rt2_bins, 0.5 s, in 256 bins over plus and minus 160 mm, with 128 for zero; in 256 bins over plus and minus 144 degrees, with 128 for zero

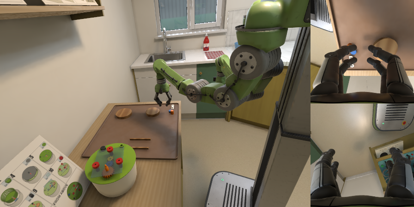R 251 -386 34, 0 0 -100, 0 100 0, 126, tips 18 -74 147, 18 74 147, -18 74 147, -18 -74 147. L 556 -41 98, -1 1 -100, 95 32 0, 26, tips 18 21 146, 18 -21 147, -18 -21 146, -18 21 146. Base. Camera 101 812 647, 45 -74 -49, -88 -46 -12

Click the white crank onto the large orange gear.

0 128 128 128 128 128 128 0 128 128 128 128 128 128 128 128 128 128 128 128 117 59 99 128 128 128 201 128 128 128 128 128 128 128 128 128 128 128 128 128 128 128
